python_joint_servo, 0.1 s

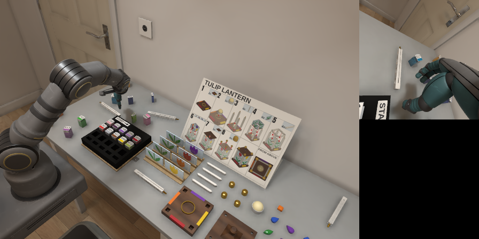R joints 29 40 44 99 3 26 -55, 531 132 904, -2 -1 -100, 59 81 -2, 50, tips 13 8 104, 18 71 106, 3 71 105. Torso joints 547. Base. Camera -56 -651 1627, 61 45 -65, 62 -78 5
arm.servo_j([0.506, 0.706, 0.764, 1.726, 0.054, 0.455, -0.953])
arm.gripper.move(0.050)
arm.move_thumb(0.013, 0.008, 0.104)
arm.move_index(0.018, 0.071, 0.106)
arm.move_middle(0.003, 0.071, 0.105)
torso.move(0.547)
base.move(0.000, 0.000, 0.000)

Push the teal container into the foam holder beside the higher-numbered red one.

arm.servo_j([0.007, 0.726, 0.405, 1.518, 0.016, 0.352, -0.465])
arm.move_index(0.018, 0.070, 0.106)
arm.move_middle(0.003, 0.070, 0.105)
